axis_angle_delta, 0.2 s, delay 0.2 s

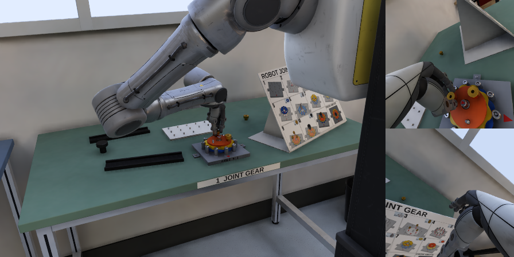R 559 -358 354, 0 0 -100, 100 0 0, 104, tips 9 -10 133, 25 112 135, 7 113 135, -11 113 131. L 529 117 72, 0 2 -100, -68 73 2, 15, tips 16 -35 134, 25 -66 135, 6 -67 135, -11 -44 66. Base. Camera -458 552 514, 88 -30 -37, -35 -94 -5

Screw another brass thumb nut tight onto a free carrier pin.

right position: 0.0 0.0 0.0; thumb: 0.0 0.0 0.0; index: 0.0 0.0 0.0; ring: 0.0 0.0 0.0
left position: 0.3 0.2 0.1; rotation: -0.02 0.02 -1.00 50.4; gripper: 0.0; thumb: 0.2 -2.0 -0.7; index: -0.2 0.9 -0.3; middle: 0.0 1.0 -0.4; ring: 0.0 -0.2 -0.5
